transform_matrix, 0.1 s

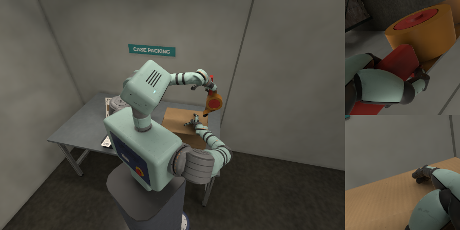R 516 150 322, -6 90 -44, 99 9 5, 81, tips 13 -30 90, 18 110 89, 5 111 91. L 615 57 607, 76 47 -45, -30 87 39, 0, tips 47 -42 87, 17 -36 74, 4 -28 67. Base. Camera -269 -385 1157, 57 51 -64, 67 -75 0
right matrix: -0.082 0.995 -0.063 0.516 0.431 0.092 0.897 0.150 0.898 0.047 -0.437 0.322; gripper: 0.081; thumb: 0.013 -0.030 0.090; index: 0.018 0.110 0.089; middle: 0.005 0.111 0.091
left matrix: -0.570 -0.302 0.764 0.615 0.163 0.870 0.465 0.057 -0.806 0.390 -0.447 0.607; gripper: 0.000; thumb: 0.047 -0.042 0.087; index: 0.017 -0.036 0.074; middle: 0.004 -0.028 0.067
base: 0.000 0.000 0.000

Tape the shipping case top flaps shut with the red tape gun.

right matrix: -0.084 0.994 -0.065 0.516 0.431 0.095 0.897 0.148 0.898 0.047 -0.437 0.320; thumb: 0.005 -0.032 0.087; index: 0.018 0.110 0.090; middle: -0.002 0.110 0.091
left matrix: -0.570 -0.294 0.768 0.638 0.163 0.875 0.456 0.017 -0.806 0.385 -0.450 0.588; thumb: 0.021 -0.069 0.062; index: 0.015 -0.037 0.043; middle: 0.006 -0.038 0.041
